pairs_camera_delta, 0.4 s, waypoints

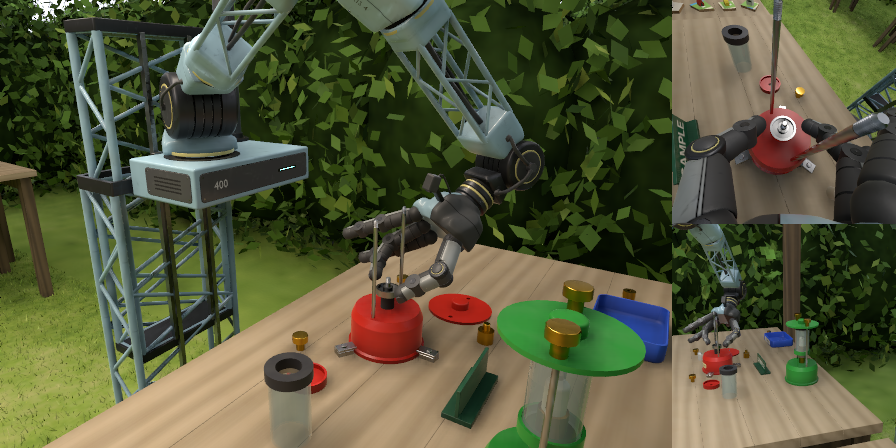R 90 87 748, -72 68 -13, -48 -35 81, 48, tips 0 -37 175, 30 125 157, 0 34 178, -30 119 162. Camera 426, 0 -95 -31

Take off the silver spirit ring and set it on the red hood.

position x=+0 y=+10 z=+4 rotation rx=+0.5 ry=-0.1 rz=+0.4 grip=-10 thumb thumb_x=+0 thumb_y=+5 thumb_z=+0 index index_x=+0 index_y=+0 index_z=+0 middle middle_x=+0 middle_y=-5 middle_z=+0 ring ring_x=+0 ring_y=+5 ring_z=-6
